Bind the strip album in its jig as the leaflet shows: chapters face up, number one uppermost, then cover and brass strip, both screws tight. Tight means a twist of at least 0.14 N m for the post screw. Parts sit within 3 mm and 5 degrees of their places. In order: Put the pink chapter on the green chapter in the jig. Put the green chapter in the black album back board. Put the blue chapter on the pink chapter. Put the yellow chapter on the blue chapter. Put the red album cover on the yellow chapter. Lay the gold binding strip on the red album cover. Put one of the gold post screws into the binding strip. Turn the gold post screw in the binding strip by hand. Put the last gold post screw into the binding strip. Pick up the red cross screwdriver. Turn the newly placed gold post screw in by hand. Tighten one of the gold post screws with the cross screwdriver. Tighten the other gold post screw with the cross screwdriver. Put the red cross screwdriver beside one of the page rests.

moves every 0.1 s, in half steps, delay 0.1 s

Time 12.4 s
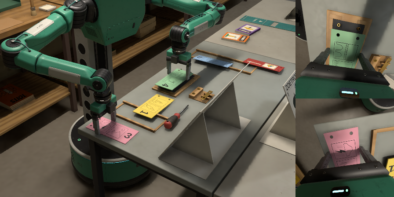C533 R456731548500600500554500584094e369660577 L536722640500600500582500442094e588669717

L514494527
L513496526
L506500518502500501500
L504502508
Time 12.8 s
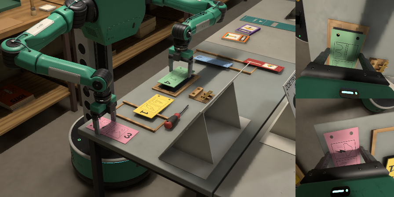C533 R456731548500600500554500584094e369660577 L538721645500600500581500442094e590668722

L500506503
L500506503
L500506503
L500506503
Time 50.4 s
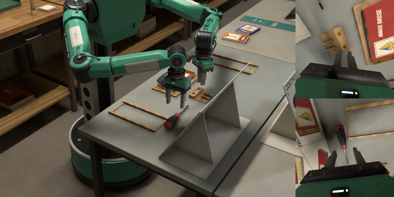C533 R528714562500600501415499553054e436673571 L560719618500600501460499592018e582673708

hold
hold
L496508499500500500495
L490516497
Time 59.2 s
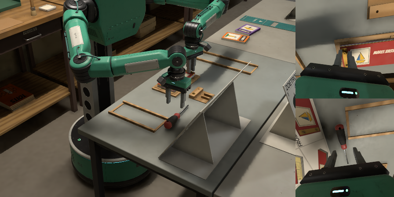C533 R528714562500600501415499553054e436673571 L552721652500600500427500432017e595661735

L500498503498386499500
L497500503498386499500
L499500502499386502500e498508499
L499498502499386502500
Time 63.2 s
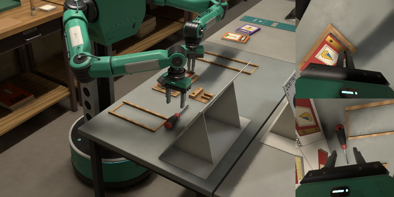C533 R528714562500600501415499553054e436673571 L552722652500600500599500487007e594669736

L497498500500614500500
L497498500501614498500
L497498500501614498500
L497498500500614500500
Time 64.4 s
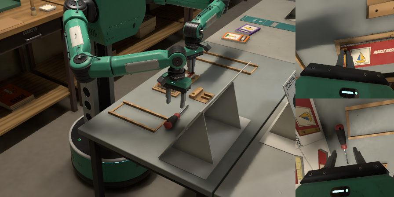C533 R528714562500600501415499553054e436673571 L552722652500600500413500451007e595661735

L499498502503614500500
L499498502500588500500
L499498502500544500500
L499498502500512500500
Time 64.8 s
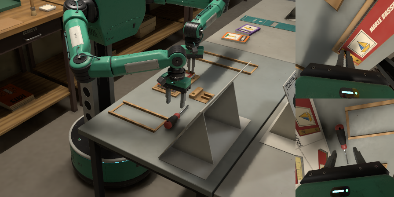C533 R528714562500600501415499553054e436673571 L552722652500600500402500518007e595659735

hold
hold
L499498502500500500515
L499498502500500500510
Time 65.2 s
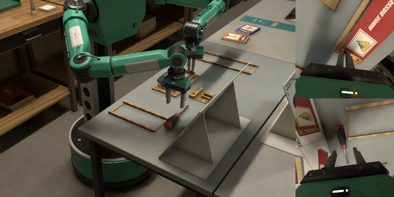C533 R528714562500600501415499553054e436673571 L552722652500600500402500520011e595659735

hold
hold
L499498502498474499500e500496497
L499498502498430499500
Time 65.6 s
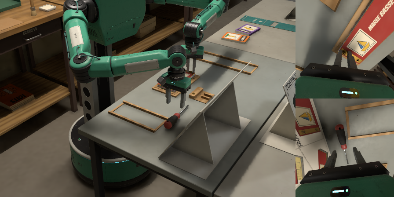C533 R528714562500600501415499553054e436673571 L552722652500600500402500518017e595659735

L499498502500400500500
L497500503499388502500
L500500503497386500500e499510502
L500498503498386499500
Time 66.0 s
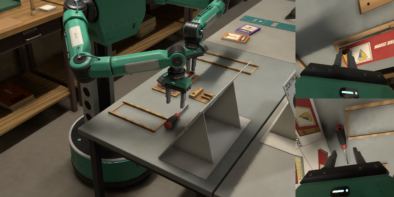C533 R528714562500600501415499553054e436673571 L552722652500600500414500449017e595661735

L499498502500386500500
L499500502499386502500e498512499
L499498502499386502500
L499498502500386500500
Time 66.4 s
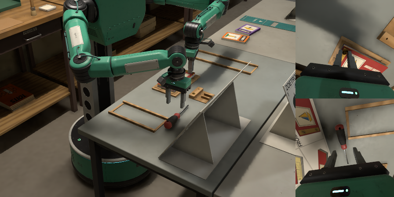C533 R528714562500600501415499553054e436673571 L552722652500600500480500402017e595663735

L499498502500386500500
L499500502498386499500e498510499
L499498502498386499500
L499498502497388500500
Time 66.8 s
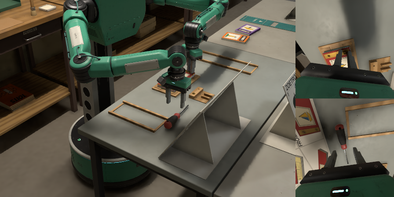C533 R528714562500600501415499553054e436673571 L552722652500600500560500420017e595665735

L499498502499388502500
L499500504499386502500e497512500
L499498502500386500500
L499498502500386500500
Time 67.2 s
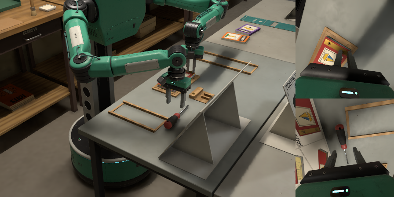C533 R528714562500600501415499553054e436673571 L552722652500600500599500489017e594668736

L499498502499386502500
L500498503497386500500e497514500
L500500503498386499500
L499498502500386500500
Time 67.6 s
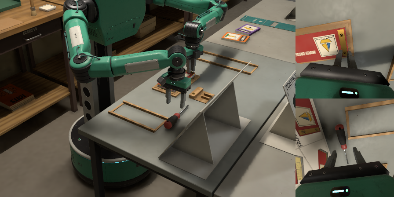C533 R528714562500600501415499553054e436673571 L552722652500600500575500567017e594671736

L497498500499388502500e496516499
L499498502497386500500
L500500503498386499500
L500500503500386500500e496518499
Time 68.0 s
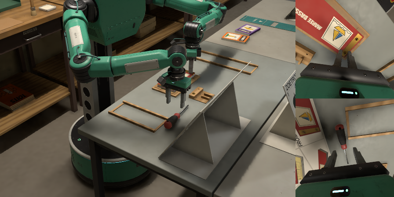C533 R528714562500600501415499553054e436673571 L552722652500600500501500600017e593674736

L499498502500412500500
L499498502498456499500
L499498502498488499500
hold
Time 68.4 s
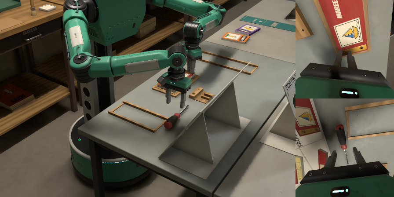C533 R528714562500600501415499553054e436673571 L552722652500600500452500588017e592677736

L499498502500500500483
hold
hold
hold
L499498502500526500500
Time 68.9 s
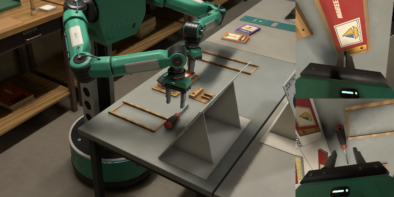C533 R528714562500600501415499553054e436673571 L552722652500600500452500588007e592677736

L499498502500570500500
L499498502500602500500
L499498502500612500500
L499498502503614500500e505478497
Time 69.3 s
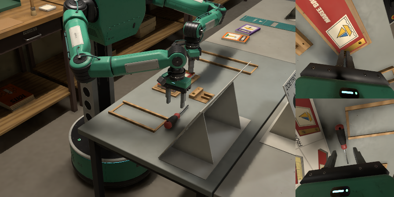C533 R528714562500600501415499553054e436673571 L552722652500600500493500600007e593676736

L499498502503614500500
L499498502500612500500
L499498502500614500500
L499498502501614498500e504480498
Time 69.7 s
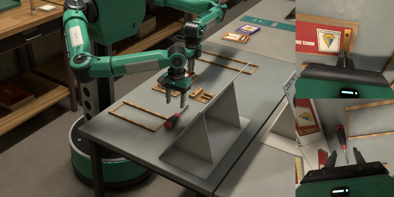C533 R528714562500600501415499553054e436673571 L552722652500600500569500572007e594672736

L499498502501614498500
L499498502501614498500
L499498502501614498500
L499498502503614500500
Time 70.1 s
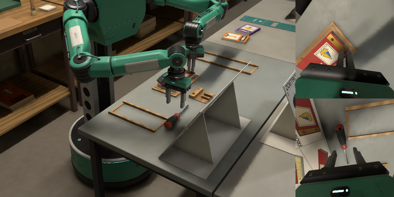C533 R528714562500600501415499553054e436673571 L552722652500600500600500498007e594668736

L499498502503614500500
L499498502500614500500e501486496
L499498502500614500500
L499498502500614500500
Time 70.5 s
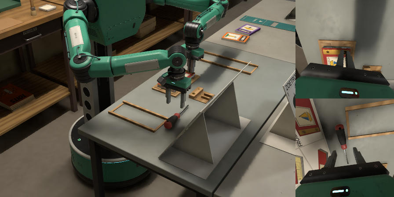C533 R528714562500600501415499553054e436673571 L552722652499600500565501424007e595666735

L499498502501614498500e501486496
L499498502501612498500
L499498502501614498500
L499498502500614500500
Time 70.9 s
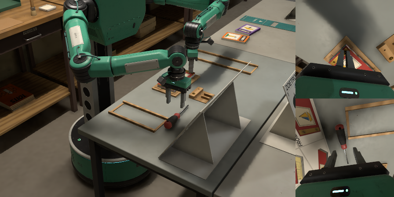C533 R528714562500600501415499553054e436673571 L552722652500600501489501401007e595663735

L499498502500614500500e501488498
L499498502500614500500
L499498502501614498500
L499498502501614498500
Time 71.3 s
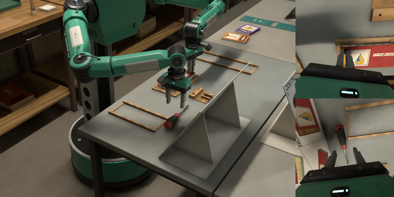C533 R528714562500600501415499553054e436673571 L552722652500600500419500442007e595661735

L499498502501614498500e501488498
L499498502500588500500
L499498502500544500500
hold
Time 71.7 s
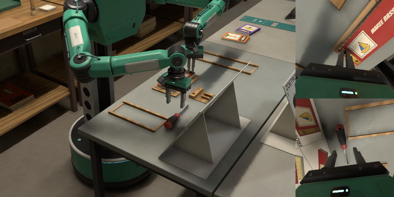C533 R528714562500600501415499553054e436673571 L552722652500600500401500515007e595659735

hold
L499498502500500500515
L499498502500500500510
hold
hold
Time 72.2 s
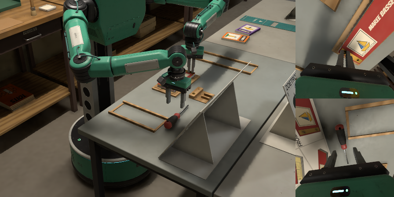C533 R528714562500600501415499553054e436673571 L552722652500600500402500520007e595659735

hold
hold
L499500502500492500500
L499500502500454500500
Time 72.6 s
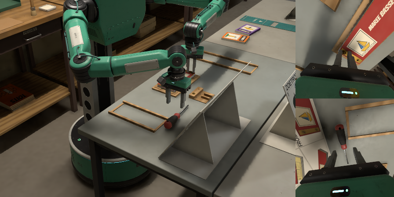C533 R528714562500600501415499553054e436673571 L552722652500600500402500519017e595659735

L499498502498412499500
L499498502498392499500e500508500
L499498502497388500500
L500498503499386502500
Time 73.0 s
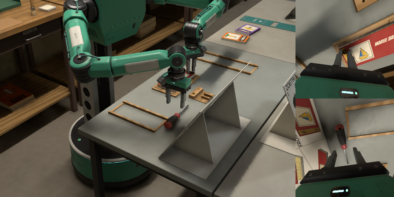C533 R528714562500600501415499553054e436673571 L552722652500600500409500458017e595660735

L500498503500386500500e498510499
L499498502500386500500
L497498500498386499500
L499500502497386500500e498510499
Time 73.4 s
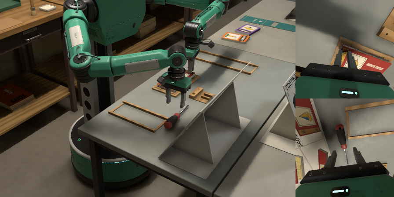C533 R528714562500600501415499553054e436673571 L552722652500600500470500405017e595662735

L499500502499386502500
L500498503499386502500
L497498503500386500500
L497498503500386500500e498508499
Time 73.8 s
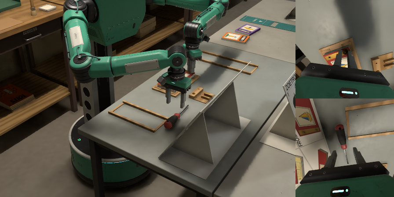C533 R528714562500600501415499553054e436673571 L552722652500600500550500414017e595665735

L499498502500386500500
L500498500498386499500
L499500502497386500500
L499498502497386500500
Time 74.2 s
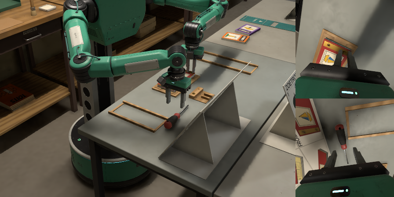C533 R528714562500600501415499553054e436673571 L552722652500600500598500479017e594667735

L500498503499388502500e497514500
L499498502500388500500
L499498502500386500500
L499500502497386500500e496516499
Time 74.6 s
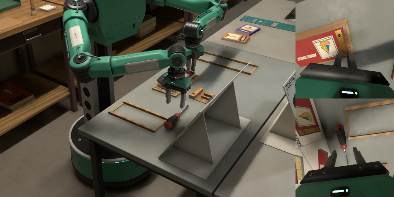C533 R528714562500600501415499553054e436673571 L552722652500600500581500558017e594670736

L499500502497386500500
L499498502499386502500
L499498502499388502500e496518499
L500498503498388499500
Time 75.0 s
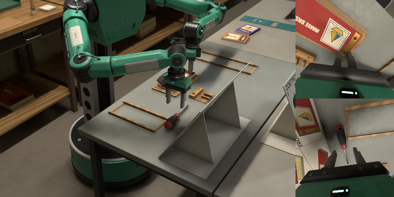C533 R528714562500600501415499553054e436673571 L552722652499600500511500599017e593674736

L500498503498394499500
L499500502500432500500
L499498502500474500500
L499498502
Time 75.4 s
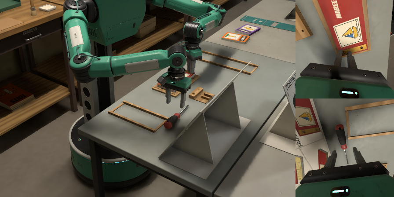C533 R528714562500600501415499553054e436673571 L552722652500600500453500588017e592678736

L499498502500500500483
hold
hold
hold
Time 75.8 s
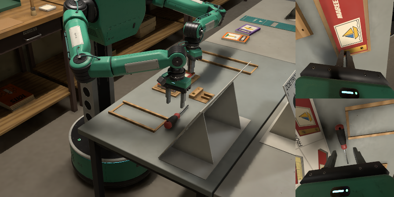C533 R528714562500600501415499553054e436673571 L552722652500600500452500588007e592678736

L499498502500508500500e503492500
L499498502500546500500e504486501
L499498502500588500500
L499498502500610500500
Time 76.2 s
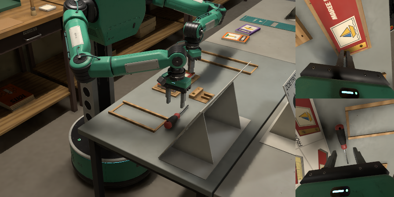C533 R528714562500600501415499553054e436673571 L552722652500600500473500596007e592676736

L499498502500614500500
L499498502501614498500e506480499
L499498502501614498500
L499498502503614500500
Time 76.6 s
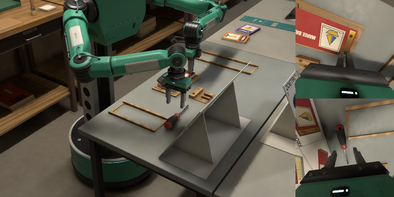C533 R528714562500600501415499553054e436673571 L552722652500600500553500585007e593673736

L499498502503614500500
L499498502500612500500e503482497
L499498502500612500500
L499498502501614498500
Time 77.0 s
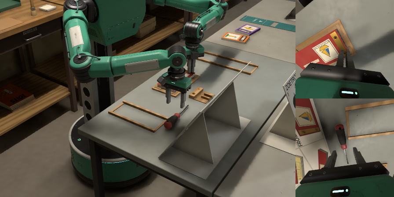C533 R528714562500600501415499553054e436673571 L552722652499600500598501519007e594669736

L499498502501614498500
L499498502501614498500
L497498500500614500500e501486496
L497498500500614500500
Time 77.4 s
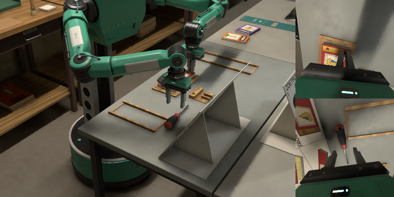C533 R528714562500600501415499553054e436673571 L552722652500600500580500440007e594667736

L497498500501614498500
L499498502501614498500
L497498503500614500500e499488494
L497498503500614500500
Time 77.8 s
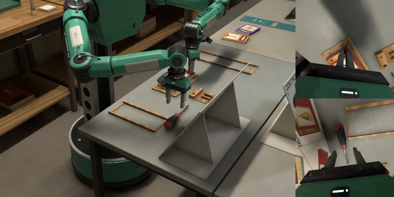C533 R528714562500600501415499553054e436673571 L552722652500600500509500400007e595664735

L499498502501614498500
L499498502501614498500
L499498502500614500500e499486494
L499498502500614500500
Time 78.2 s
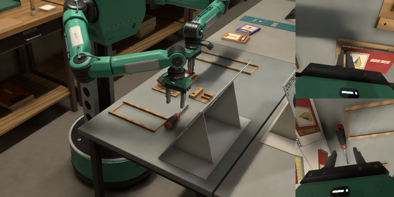C533 R528714562500600501415499553054e436673571 L552722652500600500433500426007e595662735

L499498502501614498500
L499498502501614498500
L499498502501606498500
L499498502500568500500
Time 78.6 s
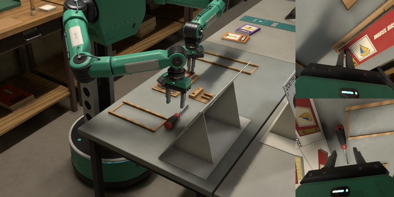C533 R528714562500600501415499553054e436673571 L552722652500600500400500500007e595659735

hold
hold
hold
L499498502500500500515
L499498502500500500511
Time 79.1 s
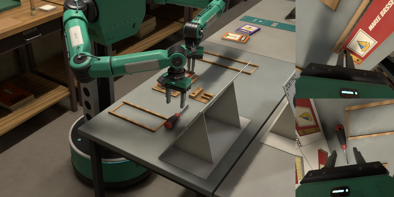C533 R528714562500600501415499553054e436673571 L552722652500600500402500520007e595659735

hold
hold
L500488500500498500500
L498466496500492500500
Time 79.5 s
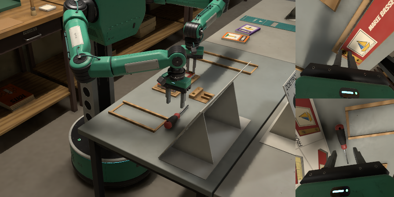C533 R528714562500600501415499553054e436673571 L552722652500600500402500520018e595659735

L499460489500468500500e498476486
L500474484500434500500
L501490480500408500500
L502498476498400499500
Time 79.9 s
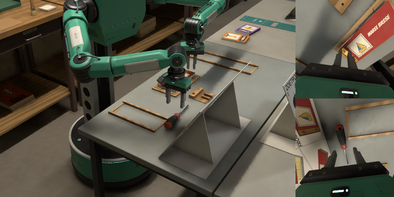C533 R528714562500600501415499553054e436673571 L552716650500600500400500495018e595656733

L500498472498400499500
L500496472497400500500e491502472
L499498473499398502500e490504471
L501498473500398500500e492506475
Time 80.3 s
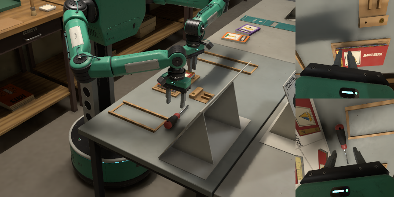C533 R528714562500600501415499553054e436673571 L552716644500600500429500430018e593657728

L501498473500398500500e492504475
L500498472498400499500
L500498472498400499500
L500498474497398500500
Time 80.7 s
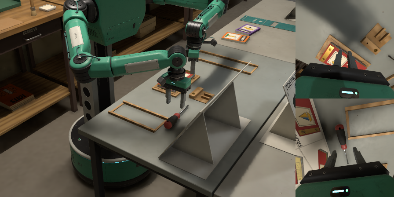C533 R528714562500600501415499553054e436673571 L553716637500600501495501400018e592658722

L500498474497398500500
L501498473500400500500e489504476
L500498472500400500500e487502472
L500498472498398499500e487506474
